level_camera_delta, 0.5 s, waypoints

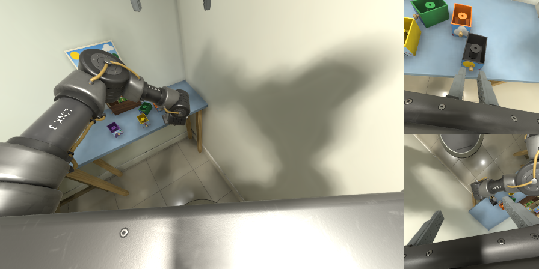R -52 66 318, 0 100 0, -100 0 -6, 110. L -170 580 507, -30 71 64, 90 0 43, 23. Base. Camera 636, 0 84 55, 100 0 0

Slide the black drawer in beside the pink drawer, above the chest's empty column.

R500500501 L492527515 B500500500
